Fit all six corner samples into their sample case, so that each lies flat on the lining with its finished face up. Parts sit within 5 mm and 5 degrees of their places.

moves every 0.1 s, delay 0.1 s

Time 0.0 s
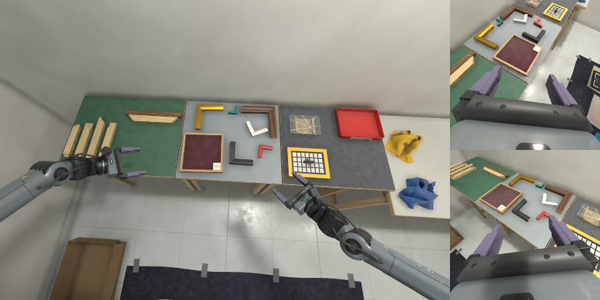C569 R559692289451552570576486563094e636607201 L415692310572561532536507407094e361596229 E503569

hold
B500499497
B500498491
B500496482
B500494472
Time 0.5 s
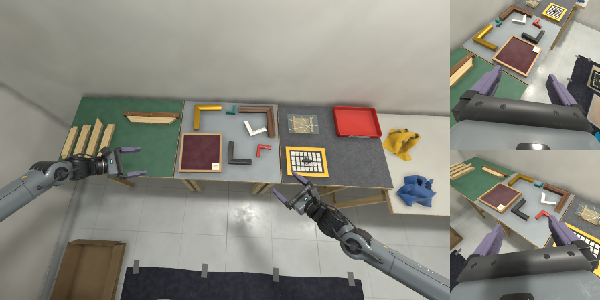C569 R558686290452552571577486562094e634601202 L413686312573561532535507407094e359590231 E503569

B500492463
B501490455
B501488448
B502486442
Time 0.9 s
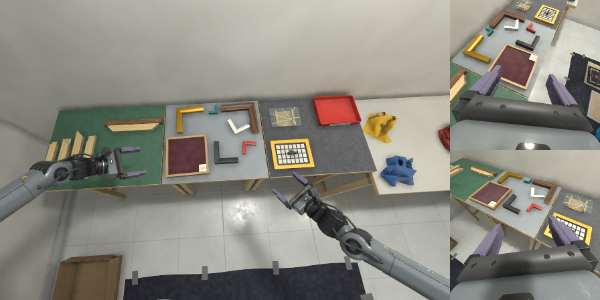C569 R561692288454552572579486560094e634607201 L417692314573561530533507406094e360596233 E503569

B503484436
B504482431
B505480426
B507479423
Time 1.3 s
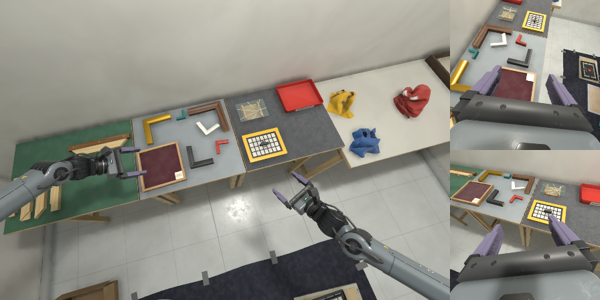C568 R563690290453552572578486561094e637605203 L420690315573561530533507406094e362594231 E503569

B508478422
B510478421
B512479421
B513480422
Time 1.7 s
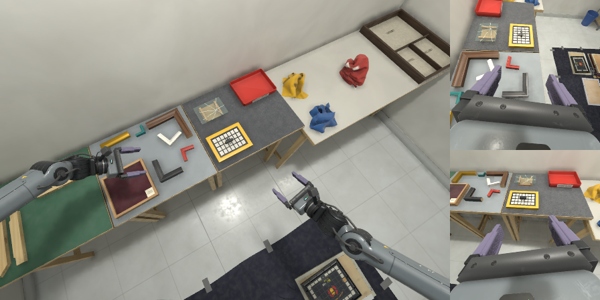C568 R561691291453552571578486561094e634606205 L417691316573561531534507406094e359595231 E503569

B514481425
B515482429
B515484433
B514486438
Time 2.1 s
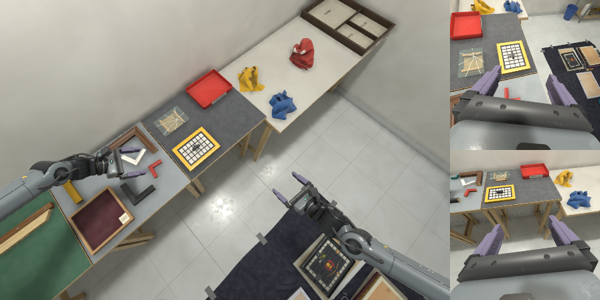C569 R560692290454552572578486561094e633607203 L416692316573561530533507406094e358596232 E503569

B513488444
B511489452
B510491460
B508493468
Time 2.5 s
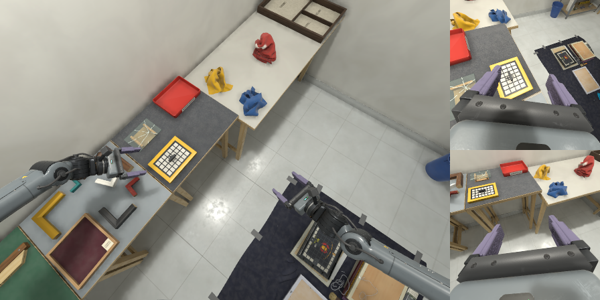C567 R556686292453552572578486561094e630601204 L413686317573561531534507406094e356590235 E503569

B506495476
B503497485
hold
hold
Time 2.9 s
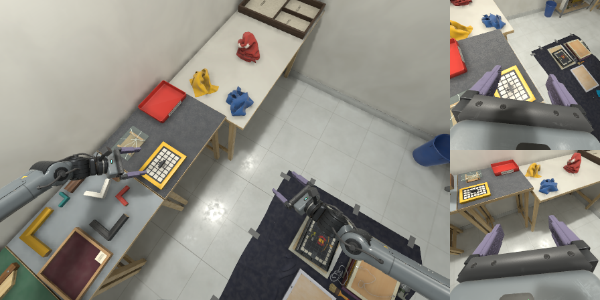C568 R559691291452552571577486562094e635606203 L415691314573561532535507407094e361595233 E503569

hold
hold
hold
E507497
E529490
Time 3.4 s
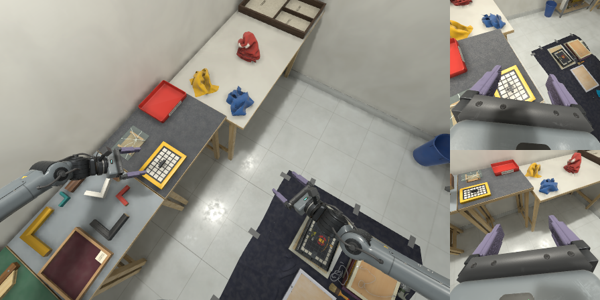C569 R559689291452552571577486562094e634604202 L415689314573561531535507407094e360593234 E503569

E561480
E594469
E620460
E635454
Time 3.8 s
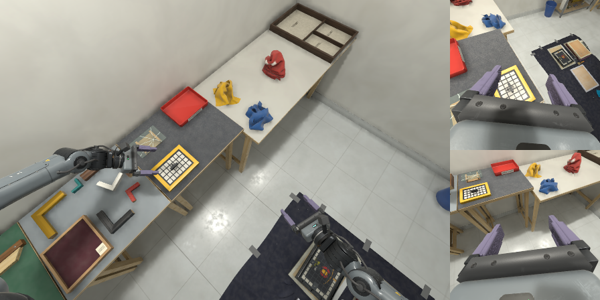C565 R569692279463552577586486550094e630607180 L430692323576561520521507402094e364596252 E516565

E637454
E625458
E601466
E567477
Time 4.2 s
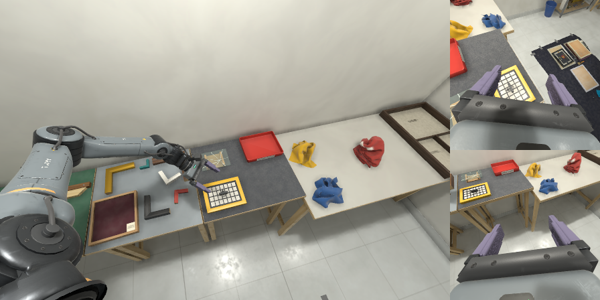C554 R576694235512552585599486494094e572609118 L484694348575561475463507407094e390598325 E550553

hold
hold
hold
hold
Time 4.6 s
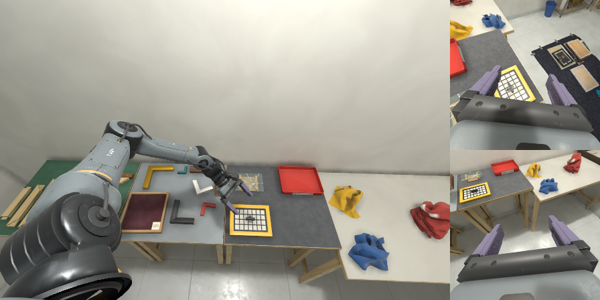C549 R574698210536552577593486466094e536613099 L519698345564561454438507422094e422602351 E563549

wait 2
L499500501500500500476
L493499507
L485498515500499502500
L475497524498496505500
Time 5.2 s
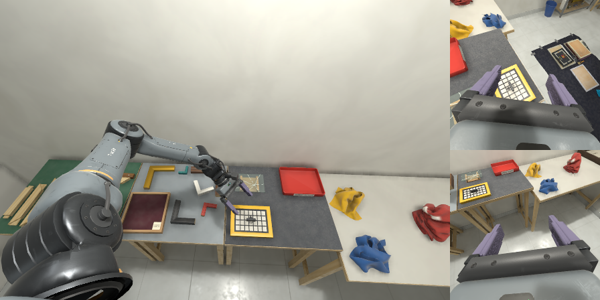C548 R579696212537552577593486465094e541611101 L524696350564561454437507422094e429600354 E563549

L468496530497492508500
L466496533497488512500
L468497531496485515500
L472498529495483516500
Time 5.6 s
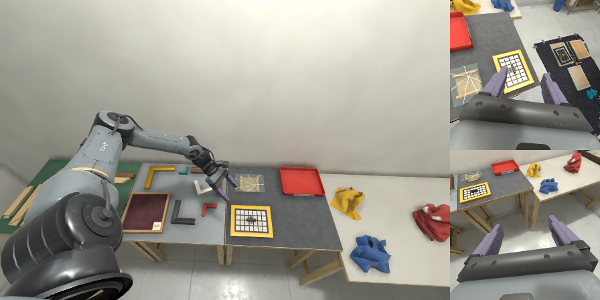C548 R579696212537552577593486465094e541611101 L510694363560569460450494414070e424593355 E563549

L473499527496481516500
L473498526497480516500
L474498526497479515500
L475498526497479514500
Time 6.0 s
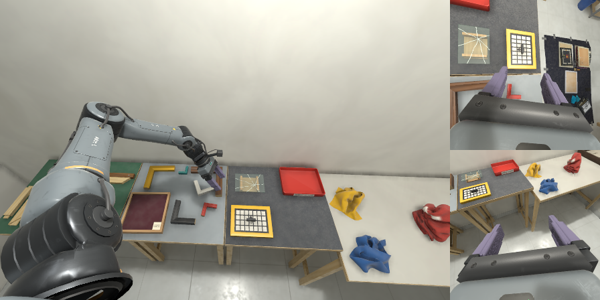C548 R579696212537552577593486465094e541611101 L498693375552581472480480404070e420585355 E563549

L474498525498478514500
L474498525499477513500
L474497526499477512500
L474497526500476511500
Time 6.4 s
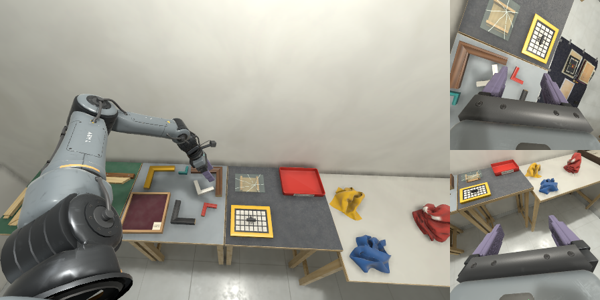C548 R579696212537552577593486465094e541611101 L486692387542590486519477405070e417580355 E563549

L474497526501476510500
L474498525502476509500
L474497527502475508500
L474497526503475507500
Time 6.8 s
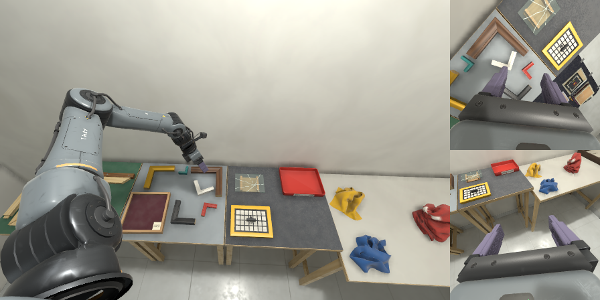C548 R579696212537552577593486465094e541611101 L475691398530595502556484419070e416575354 E563549

L474496526504475506500
L473496526505475505500
L473497527505475504500
L473496527506475503500
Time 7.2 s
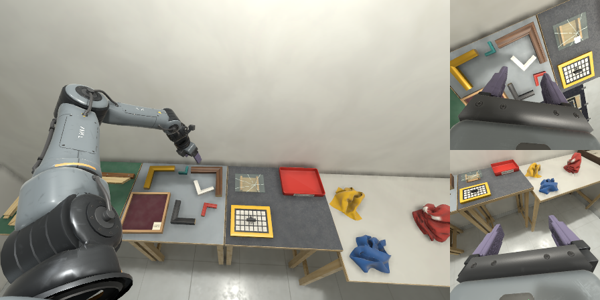C548 R579696212537552577593486465094e541611101 L463689410519597517584493446070e415572354 E563549

L473496527507475502500
L470495529507477501500
L468495530507479501500
L467494532506483500500
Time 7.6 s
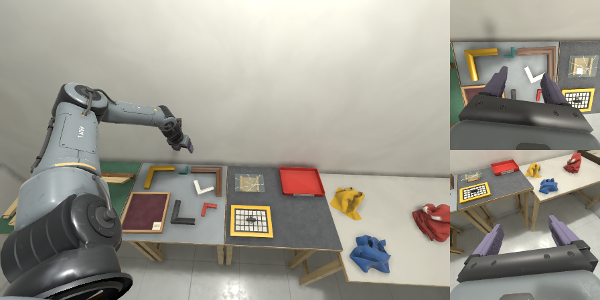C548 R579696212537552577593486465094e541611101 L450687423507595531598499480070e414572354 E563549

L468495532504488500500
L474496526503493500500
L483497517
L491499507
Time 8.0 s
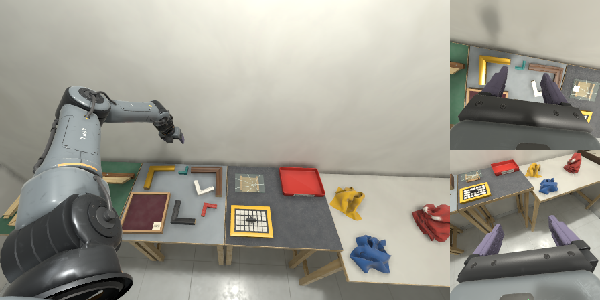C548 R579696212537552577593486465094e541611101 L437685436502593537600500496070e415574354 E563549

hold
L500500500
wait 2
R500503500 L500502500
R500507500e500507500 L500507500e500507500
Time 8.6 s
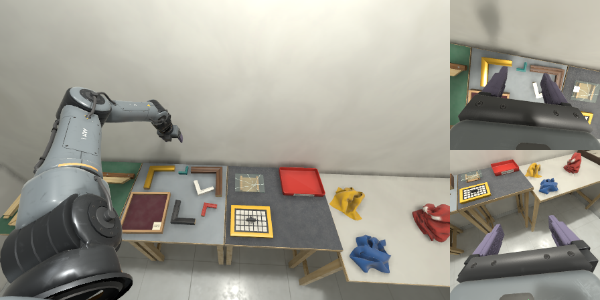C548 R579696212537552577593486465094e541611101 L436685437502593538600500496070e415574354 E563549

R500512500e500513499 L500513500e499513500
R500516499e500517499 L500517500e499517500
R500520500e500520500 L500519500e500520500
R500524501e500523502 L500524500e501523500
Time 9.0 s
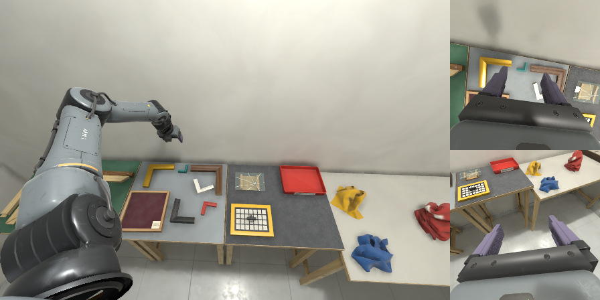C548 R574698204537552577593486465094e536614093 L431688429502593538600500495070e410577347 E563549

R500525500e499523502 L500525500e501524500
R500522499e499521501 L500522500e501521500
R500518500e500518500 L501518500e500518500
R500518500e500518500 L500518500e500518500
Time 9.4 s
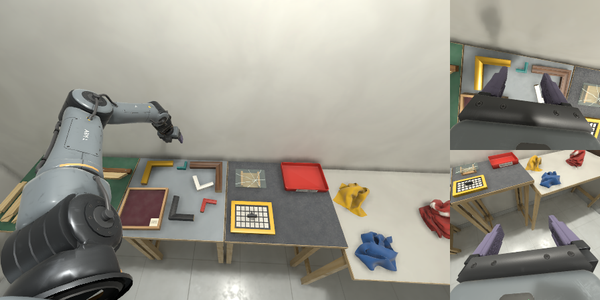C548 R576701208537552577593486465094e538615098 L433689434502593538600500495070e413578351 E563549

R500518500e500519500 L500519500e500518500
R500518500e500519500 L500518499e500518500
R500519500e501519500 L500519500e500519500
R500519500e501519500 L500519500e500520500
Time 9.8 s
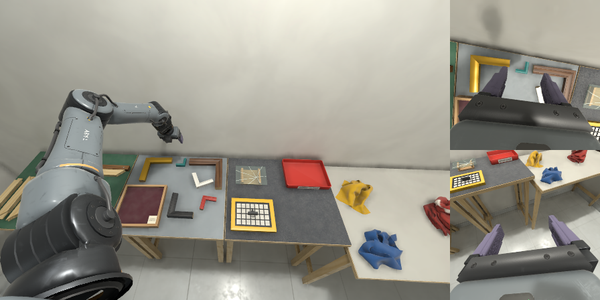C549 R581703207536552578593486466094e544618097 L434692430501593538600500497070e415581347 E563549

R500520500e500520500 L500520500e500520500
R500519500e500520500 L500519500e500519500
R500520500e500520500 L500520500e500520500
R500520500e500520500 L500520500e500520500
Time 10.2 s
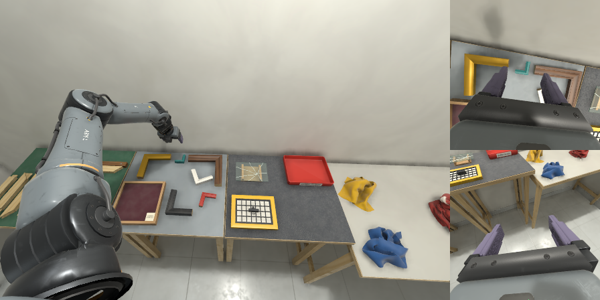C549 R577697203537552577592486465094e538612093 L434686428502593538600500495070e413575346 E563549

R500520500e500520500 L500521500e500520500
R500520500e500520500 L500520500e500520500
R500519500e500520500 L500519500e500519500
R500519500e500519500 L500519500e500519500
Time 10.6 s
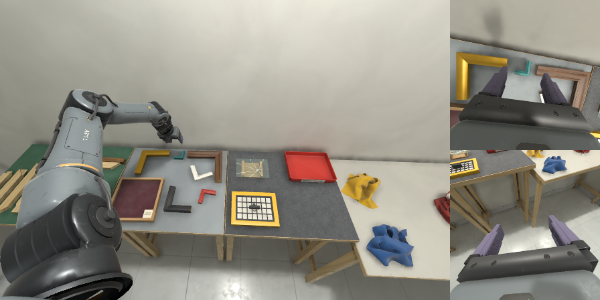C549 R580697206537552577593486465094e541612096 L436686431502593538600500495070e416575349 E563549

R500519500e500519500 L500519500e500519500
R500519500e500519500 L500519500e500519500
R500518500e500519500 L500518500e500518500
R500517500e501518499 L500517500e499517500
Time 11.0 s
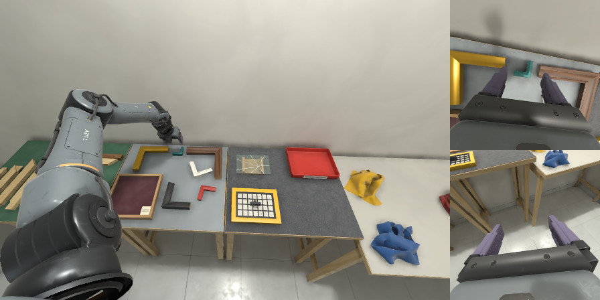C548 R576700209537552577593486465094e537614099 L433689435502593538600500495070e412578352 E563549

R500514500e502516498 L500514500e498515499
R500509500e501511498 L500509500e498510500
R500504500 L500503501
hold
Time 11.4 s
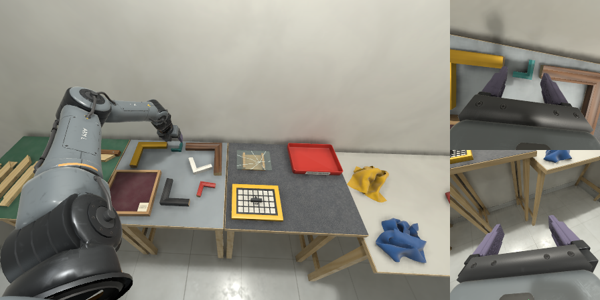C548 R576698208536552577593486466094e539613098 L431687432502593538600500496070e411576350 E563549

hold
R500501500
hold
L500501500
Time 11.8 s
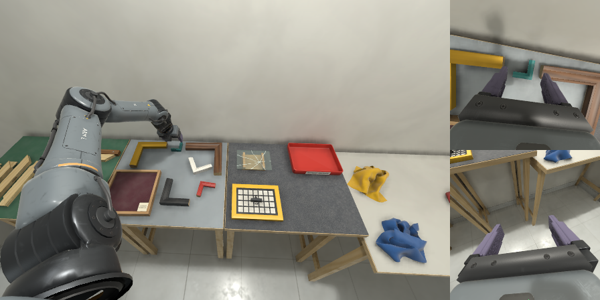C548 R576698207536552577593486466094e539613096 L431687430501593538600500496070e411576348 E563549

L500509499
L499518499
L499526499500499500500
L500530499
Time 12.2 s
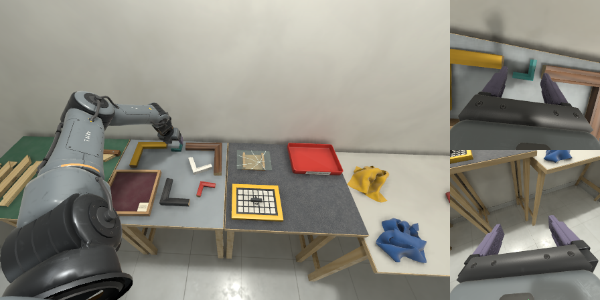C548 R576698207536552577593486466094e539613096 L431692430501593538600500497070e411579348 E563549

L501526499501500500500
L500517500
L499508501
hold
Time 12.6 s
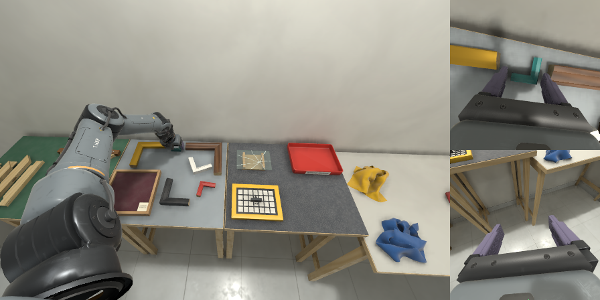C548 R576698207536552577593486466094e539613096 L430702430501592538600500497070e414588348 E563549

L501500500
hold
L500500500500500500460
L500500500500500500460
L500500500500500500460
hold
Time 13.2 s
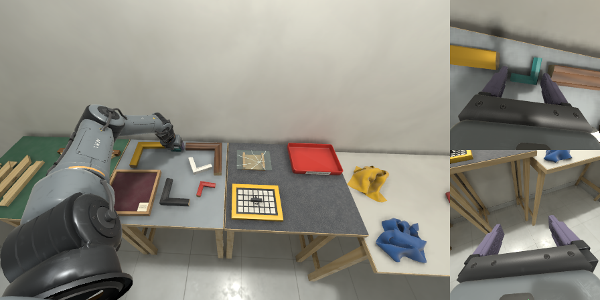C548 R576698207536552577593486466094e539613096 L431702430501592538600500497070e414589348 E563549

hold
L500500500500500500460
L500499500500500500490
L500492500500500500490
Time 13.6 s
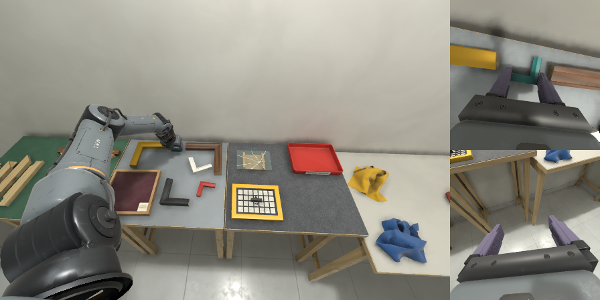C548 R576698207536552577593486466094e539613096 L431702430501592538600500497055e414589348 E563549

L500482500500500500490
L499473499500499500500
L497468495500497500500
L495474488499492500500
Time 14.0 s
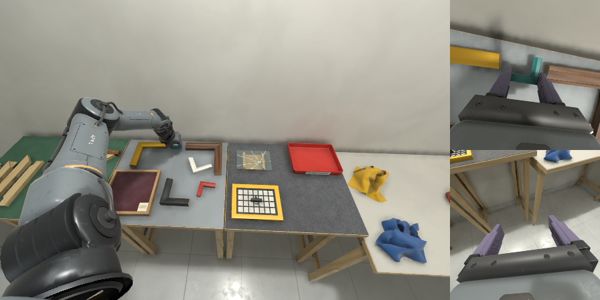C548 R576698207536552577593486466094e539613096 L431695430501592539600500498055e412582348 E563549

L493485481499488500500
L492494476500482500500
L490498473500476500500
L489500473500472500500
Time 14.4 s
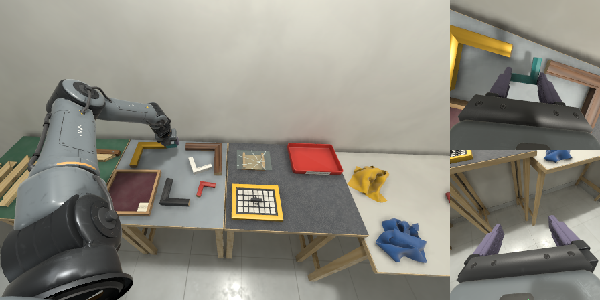C548 R576698207536552577593486466094e539613096 L428686422494592538599500516055e409570347 E563549

L490500475500470500500
L491500476499469500500
L492501477499469500500
L492501477500469500500
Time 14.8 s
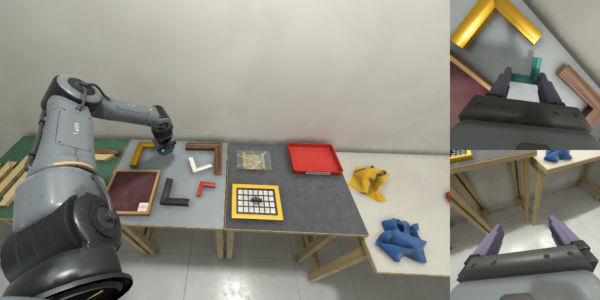C548 R576698207536552577593486466094e539613096 L423686411478592531582500558055e408568347 E563549

L492500477500469500500
L492500476499469500500
L492500476499468500500
L492500476500468501500
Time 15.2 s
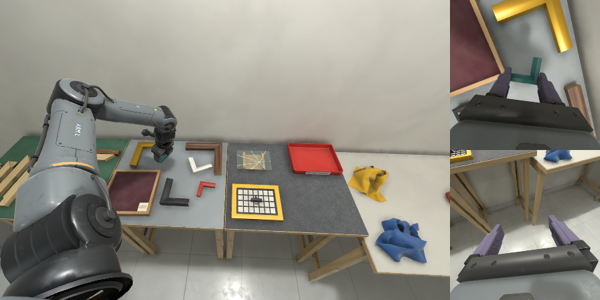C548 R576698207536552577593486466094e539613096 L420686400466593517546500589055e409571347 E563549

L493500476500469501500
L494501476500469500500
L494500476500469500500
L494500476500469500500
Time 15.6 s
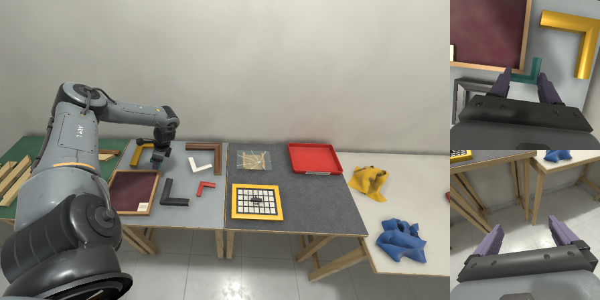C548 R576698207536552577593486466094e539613096 L417686389462592500499500600055e410573347 E563549

L494500476500469500500
L494500476499469500500
L495500476499469499500
L495500477500469500500
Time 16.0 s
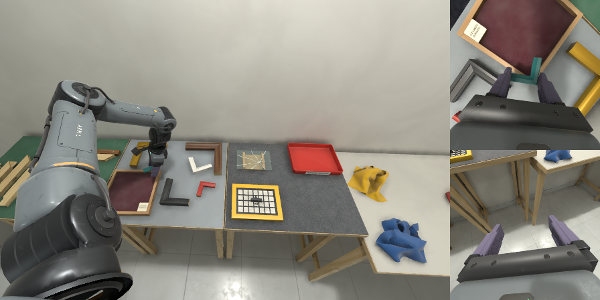C548 R576698207536552577593486466094e539613096 L414687378466592482453500588055e409571347 E563549

L496500477500469500500e492489496
L496500477500469500500e489489494
L496500476500469499500e489486493
L495500475500469500500e491481493
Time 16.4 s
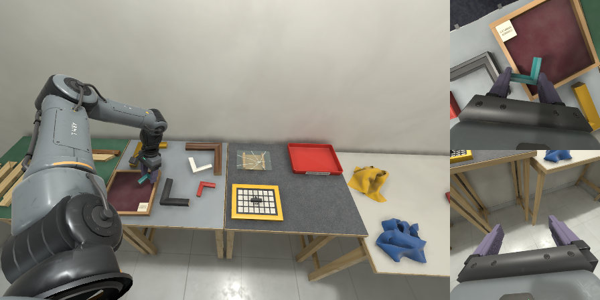C548 R576698207536552577593486466094e539613096 L412687368478592468417500556055e406567345 E563549

L495500473500470500500e490482492
L494502470500474500500
L493504468500478499500
L493506471500485499500
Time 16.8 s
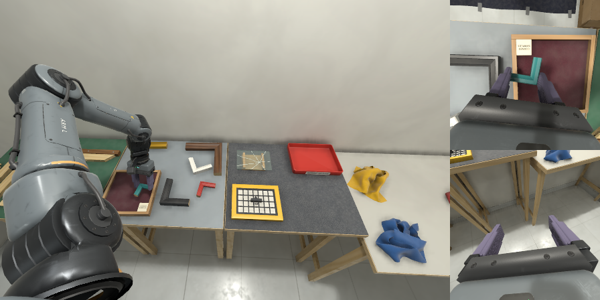C548 R576698207536552577593486466094e539613096 L410687356494592462401500515055e401559341 E563549

L494506478500493500500
L497504488500497500500
hold
hold
